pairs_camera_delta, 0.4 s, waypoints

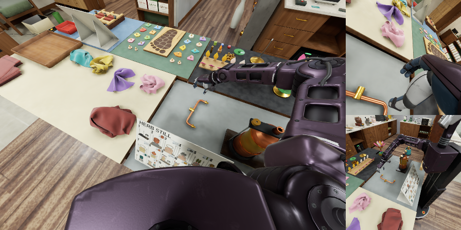R 159 -151 676, 1 47 88, -69 -64 35, 54, tips 12 6 105, 20 73 106, 6 73 105, -8 34 55, -18 33 50. Base. Camera 715, 0 -47 -88

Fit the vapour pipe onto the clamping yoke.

position x=-23 y=+93 z=+103 rotation rx=-0.3 ry=-7.7 rz=-13.4 grip=-1 thumb thumb_x=+0 thumb_y=+0 thumb_z=+0 index index_x=+0 index_y=+0 index_z=+0 middle middle_x=+0 middle_y=+0 middle_z=+0 ring ring_x=+0 ring_y=+0 ring_z=+0 little little_x=+0 little_y=+0 little_z=+0 | base forward=+0 left=+0 turn_left=+0.0
